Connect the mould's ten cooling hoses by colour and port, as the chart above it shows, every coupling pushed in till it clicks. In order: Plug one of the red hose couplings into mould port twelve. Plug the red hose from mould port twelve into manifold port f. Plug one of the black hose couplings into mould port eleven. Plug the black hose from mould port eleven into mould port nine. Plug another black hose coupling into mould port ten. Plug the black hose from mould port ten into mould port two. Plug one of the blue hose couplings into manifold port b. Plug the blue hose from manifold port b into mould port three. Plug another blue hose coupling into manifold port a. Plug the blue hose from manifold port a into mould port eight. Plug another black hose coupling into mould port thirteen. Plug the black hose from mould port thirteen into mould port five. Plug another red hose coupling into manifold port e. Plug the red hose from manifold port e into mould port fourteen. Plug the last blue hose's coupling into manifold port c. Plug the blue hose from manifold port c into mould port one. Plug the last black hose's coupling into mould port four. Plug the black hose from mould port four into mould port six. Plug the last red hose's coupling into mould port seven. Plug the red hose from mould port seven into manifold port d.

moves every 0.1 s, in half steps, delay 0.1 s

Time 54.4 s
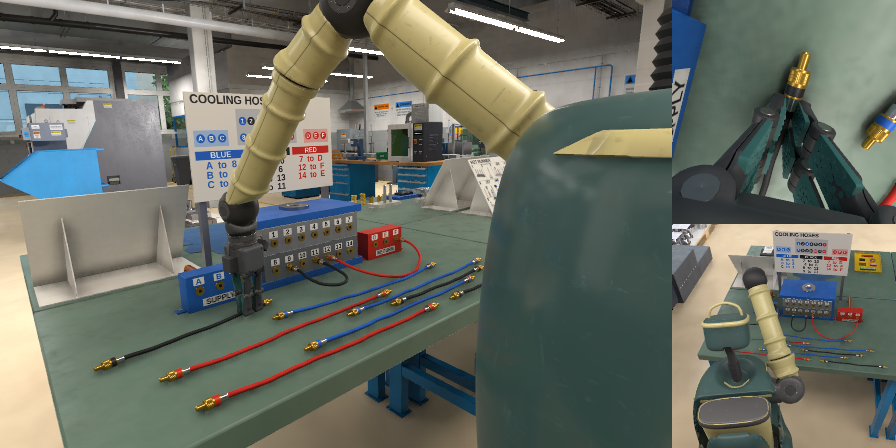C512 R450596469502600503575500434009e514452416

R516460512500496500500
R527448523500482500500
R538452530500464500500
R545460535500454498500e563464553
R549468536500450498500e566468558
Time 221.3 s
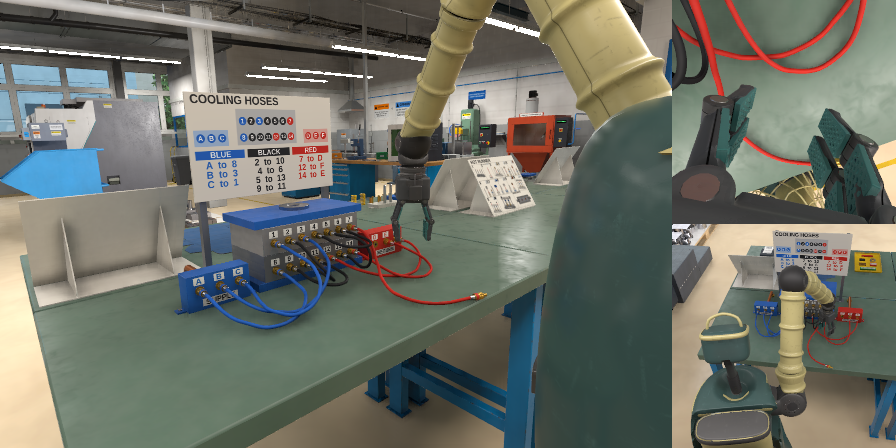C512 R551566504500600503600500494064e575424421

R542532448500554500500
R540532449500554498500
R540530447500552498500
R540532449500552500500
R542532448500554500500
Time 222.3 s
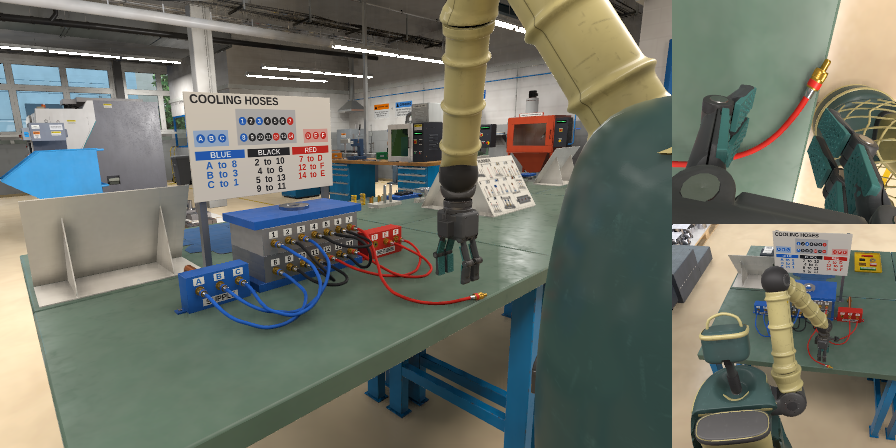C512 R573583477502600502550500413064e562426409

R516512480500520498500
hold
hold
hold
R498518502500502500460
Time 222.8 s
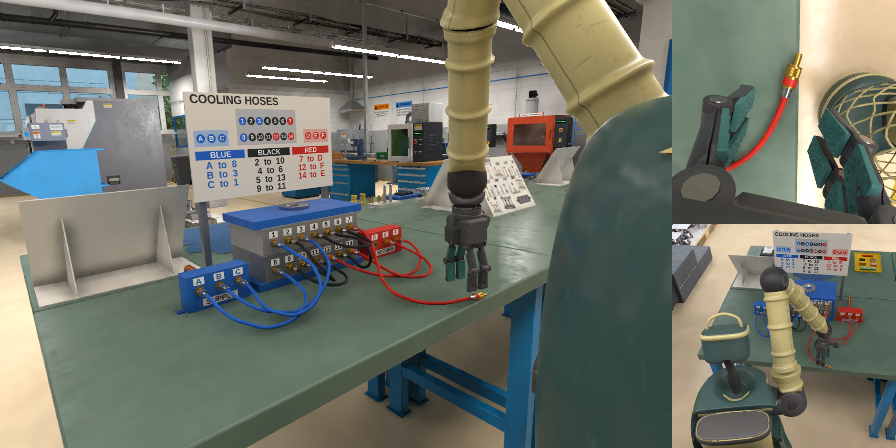C512 R576586474503600501539500408064e560427409

R499534504500504500460
R499542506500504500460
R500540504500504500472
R500530500
R500520498
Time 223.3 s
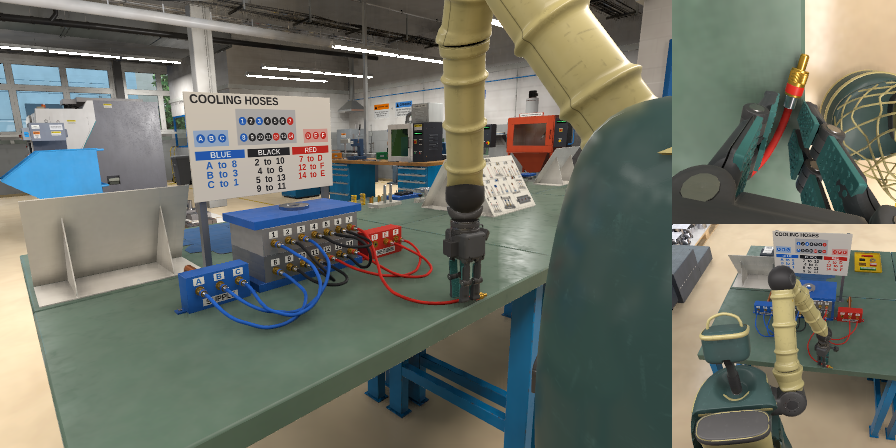C512 R576595475504600501535500407022e560430419

R500510498
hold
hold
R500504500500500500490
R500504500500500500490
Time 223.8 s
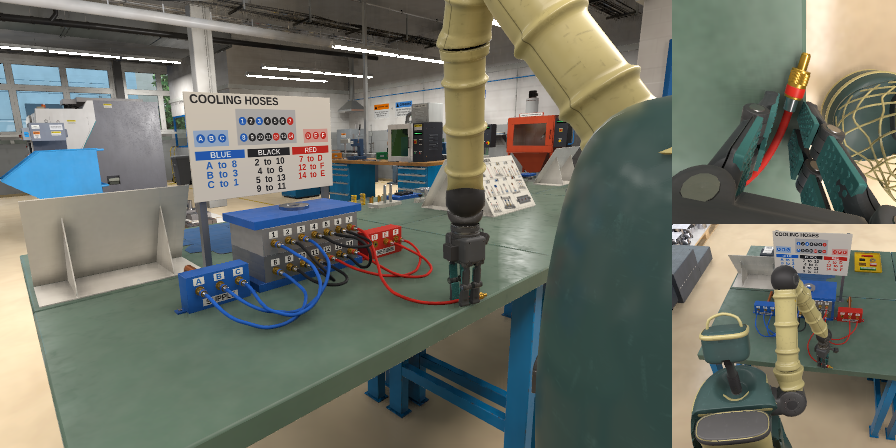C512 R576596475503600501536500407022e561431422

R500504500500500500490
R500502500500500498488
hold
hold
hold
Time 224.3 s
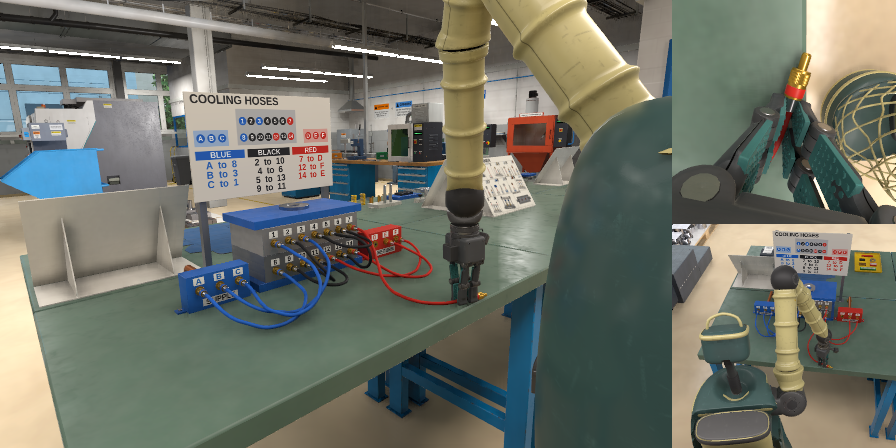C512 R576596475503600501535500407009e560431422

hold
R495480509500492500500
R490458519500484500500
R485446538500468500500
R476446553500454500500
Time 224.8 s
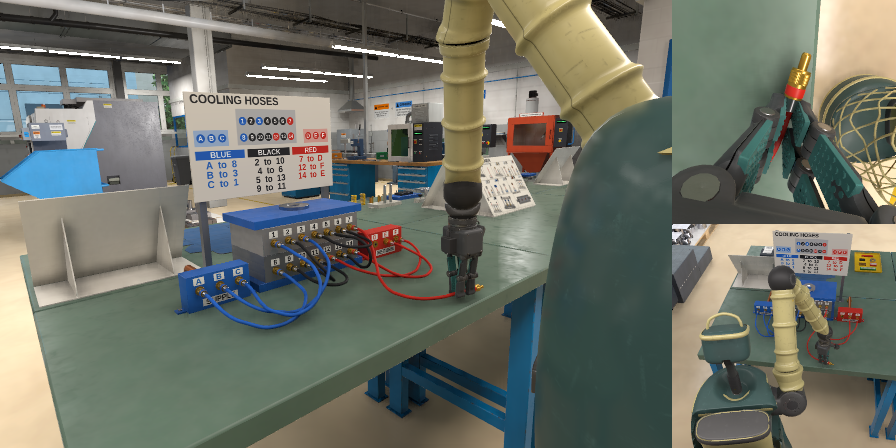C512 R574589479503600502547500412009e561429417

R472454568500448500500
R471464574500446500500
R469468574500446502500
R469468574500446502500
R469470574500446500500e525504535
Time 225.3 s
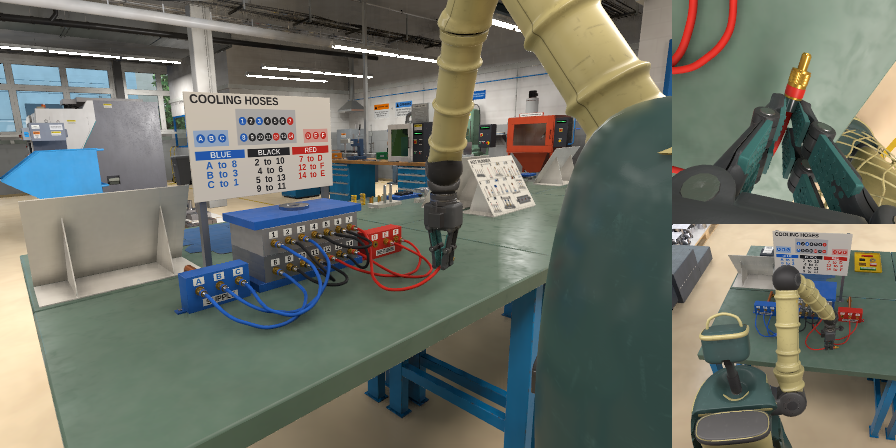C512 R566579498502600502584500445009e568427422

R467472577500446500500e523506539
R465476577500446500500
R467478579502446502500
R469478578502446502500
R469478576500446502500
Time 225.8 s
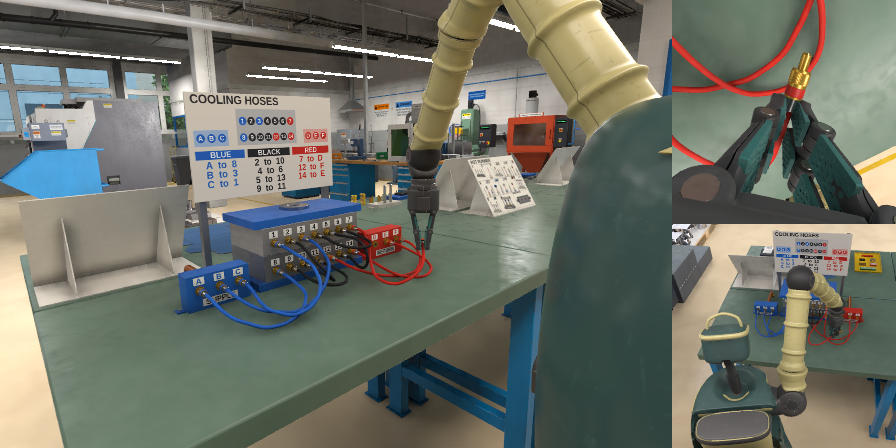C512 R558573517501600502599500488009e574429432

R467480577500446500500
R467484579500446500500
R467490579500446500500
R467498577500446502500
R469516572502446502500
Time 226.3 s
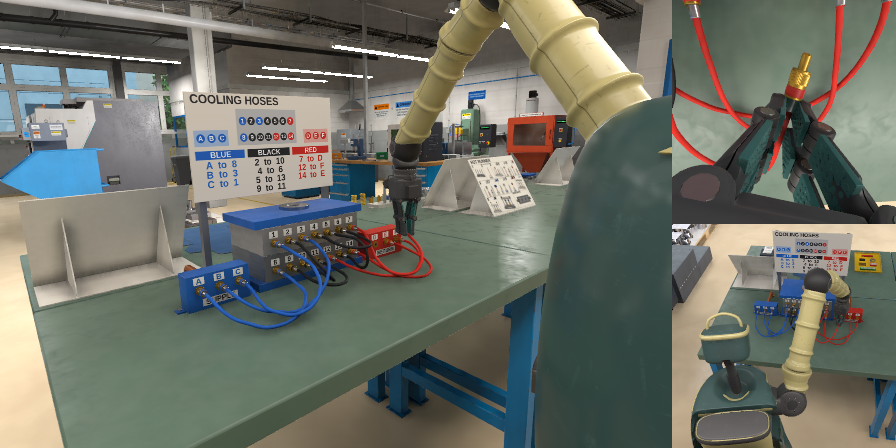C512 R549569538500600501592500538009e582436448

R472536566502450502500
R477558545502466500500
R485568526502484500500
R491558511
R494538503
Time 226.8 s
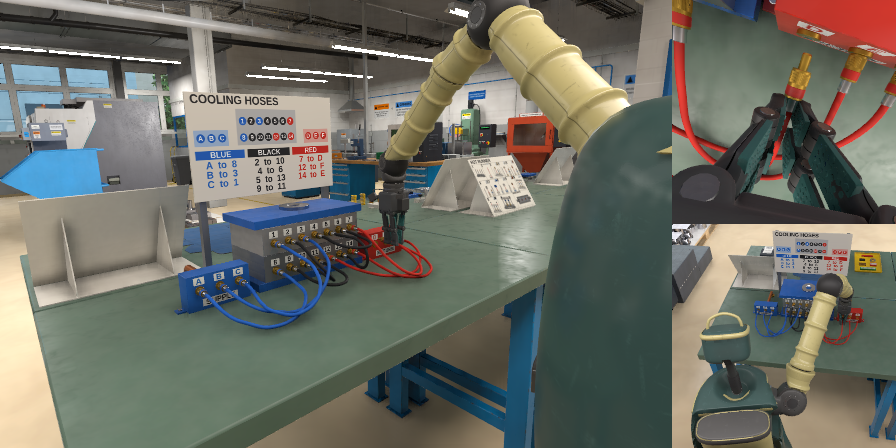C512 R543582552500600501576500565009e584448465

R498518498
hold
hold
hold
hold
R496498500498500498500
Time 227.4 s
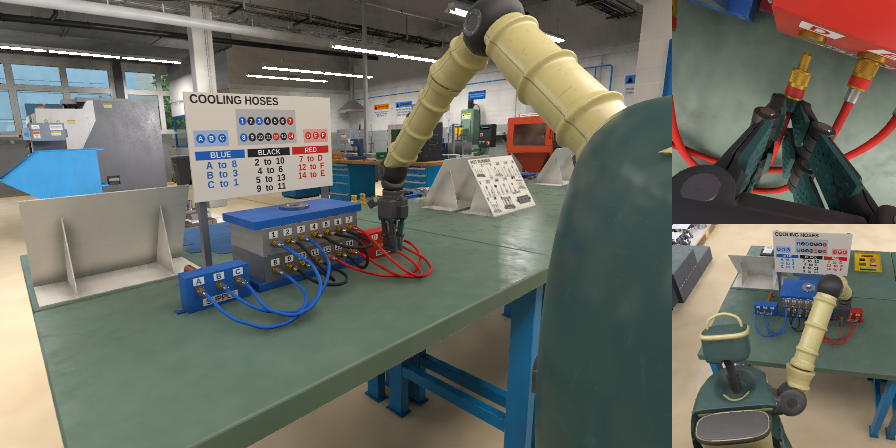C512 R543585552499600502576499565009e583451467

R491498505496500497500
R489498507
R491500509
R493500509
R491498509
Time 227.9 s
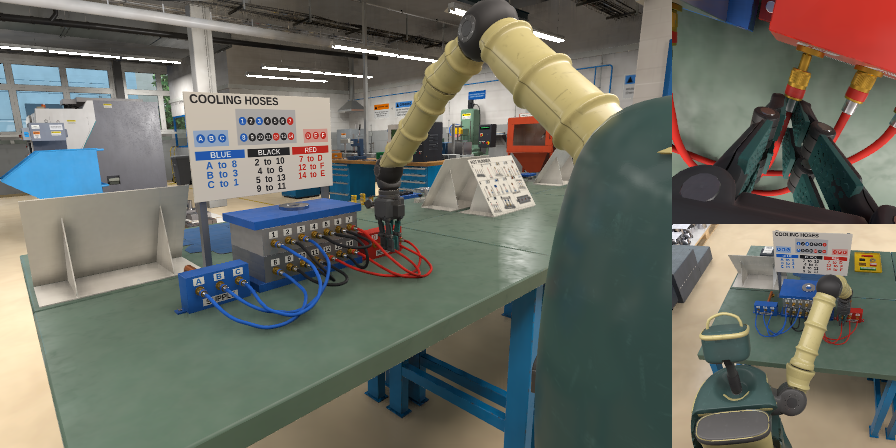C512 R541585554501600499576500565009e581453468

R487498512
R486498514
R486500516
R482500518
hold
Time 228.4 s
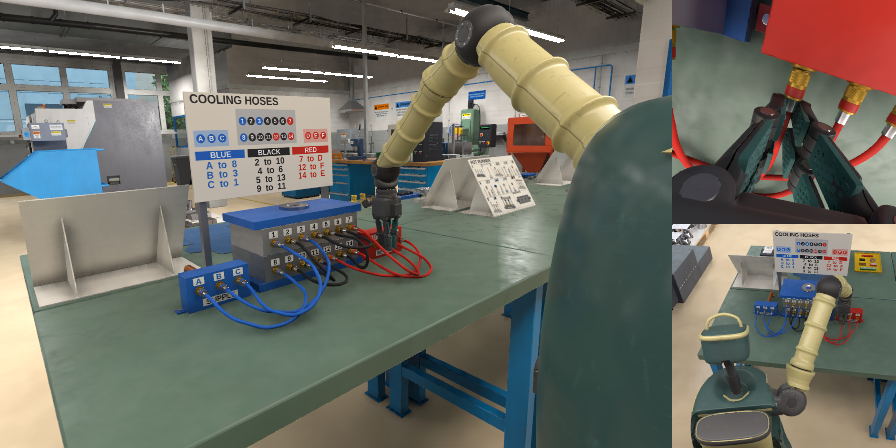C512 R539585556502600498576500565009e579457470

hold
R495498505
R500498498
hold
hold
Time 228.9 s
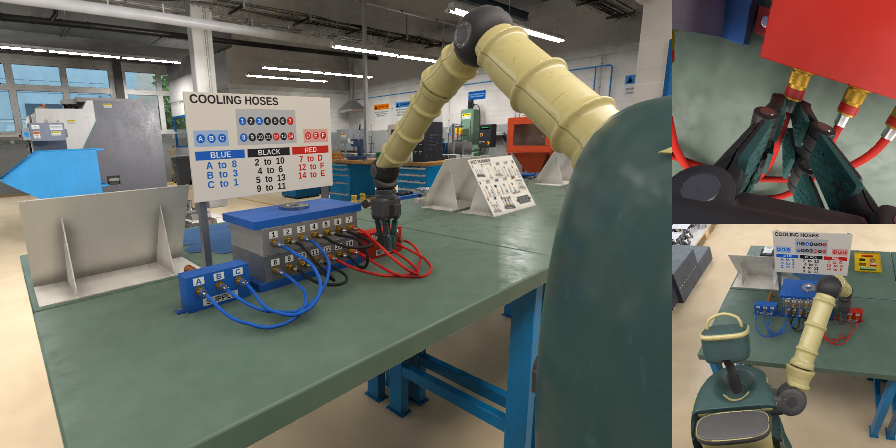C512 R539586556501600499576499565009e579456470

R500498498500500500500
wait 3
R500498498500500500515
R500498498500500500512
hold
hold
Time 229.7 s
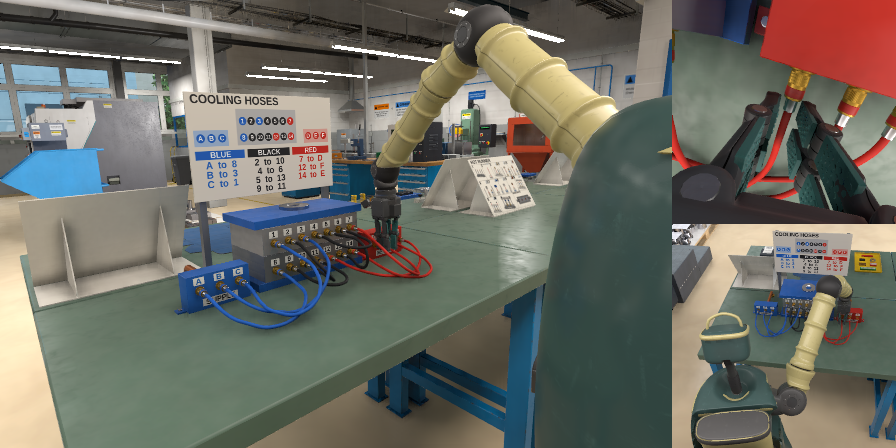C512 R539585556502600499576500565025e579456470

R500498498
R501482496500500502500
R503460494
R502434486
R499418478502500500540
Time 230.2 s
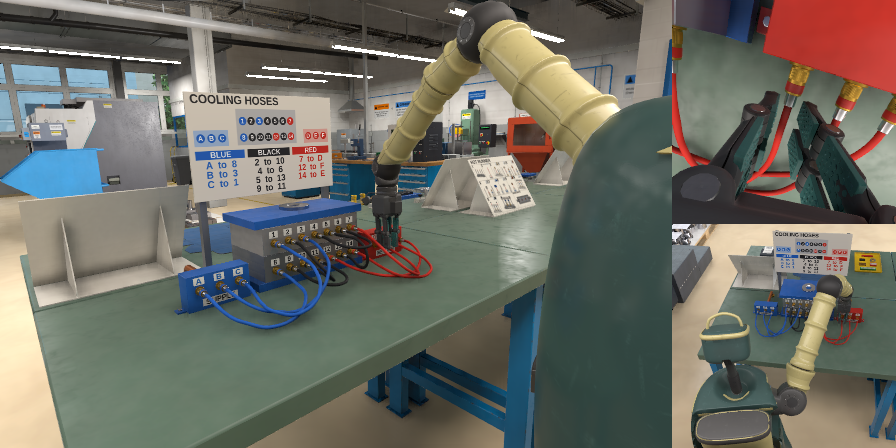C512 R540580555500600499576500565021e582451466

R493414463502500502540
R485418445502500502540
R478426434502500502540
R471434427502500502540
R468440421502500502536
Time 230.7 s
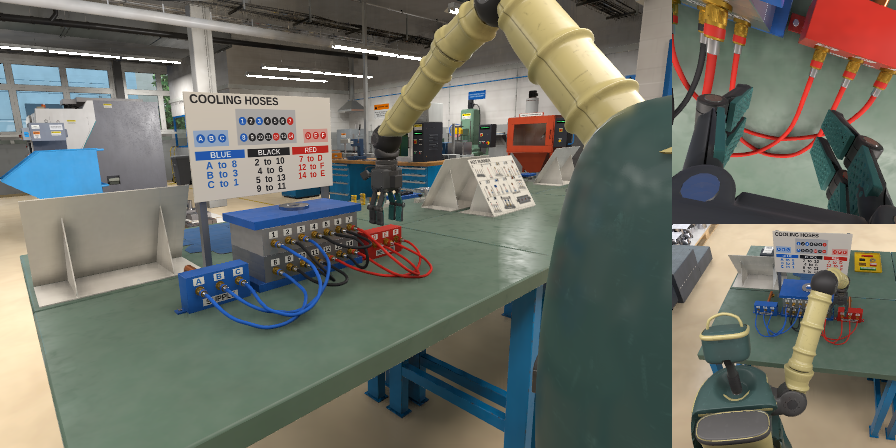C512 R537561544499600501576500565076e585439454

R468444419502500502500
R470444417502500502500
R468444417
R468444417500500502500
R468446419500498504500
